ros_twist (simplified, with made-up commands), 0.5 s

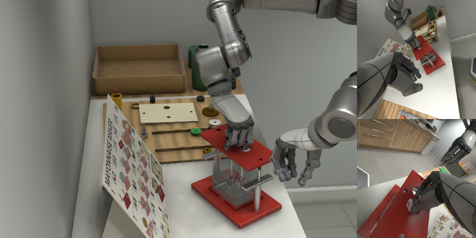R 611 -136 177, 1 -1 -100, -2 100 -1, 0, tips 18 42 122, 19 60 124, 7 48 68, -11 46 60. L 654 116 248, 0 0 -100, -6 100 0, 14, tips 16 -35 134, 25 -66 135, 6 -66 135, -11 -66 131. Base. Camera 1401 764 925, -49 -72 -49, -83 56 0

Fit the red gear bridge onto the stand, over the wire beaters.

right_twist: {linear: {x: -0.001, y: -0.003, z: -0.014}, angular: {x: -0.01, y: 0.00, z: -0.03}}
right_gripper: {position: 0.000}
right_thumb: {thumb_x: 0.000, thumb_y: 0.000, thumb_z: 0.000}
right_index: {index_x: 0.000, index_y: 0.000, index_z: 0.000}
right_middle: {middle_x: 0.000, middle_y: 0.000, middle_z: 0.000}
right_ring: {ring_x: 0.000, ring_y: 0.000, ring_z: 0.000}
left_twist: {linear: {x: 0.000, y: 0.000, z: 0.000}, angular: {x: 0.00, y: 0.00, z: 0.00}}
left_gripper: {position: 0.014}
left_thumb: {thumb_x: 0.000, thumb_y: 0.000, thumb_z: 0.000}
left_index: {index_x: 0.000, index_y: 0.000, index_z: 0.000}
left_middle: {middle_x: 0.000, middle_y: 0.000, middle_z: 0.000}
left_ring: {ring_x: 0.000, ring_y: 0.000, ring_z: 0.000}
cmd_vel: {linear: {x: 0.000, y: 0.000}, angular: {z: 0.000}}
